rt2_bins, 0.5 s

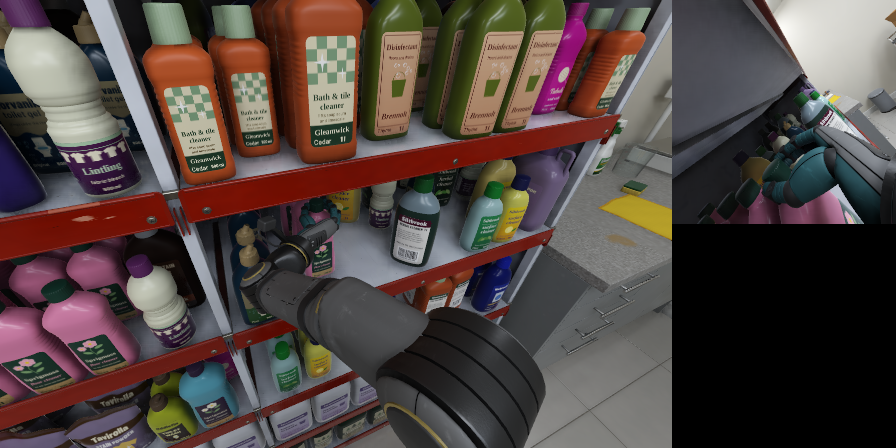R 527 105 1247, 100 3 4, 3 -100 -1, 25, tips 14 19 105, 20 57 105, 6 57 105. Base. Head -9 37. Camera 25 146 1573, 79 -13 -60, -16 -99 0

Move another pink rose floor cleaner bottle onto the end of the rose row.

0 128 128 127 128 128 128 113 125 105 132 129 143 130 129 143 131 128 128 128 128 128
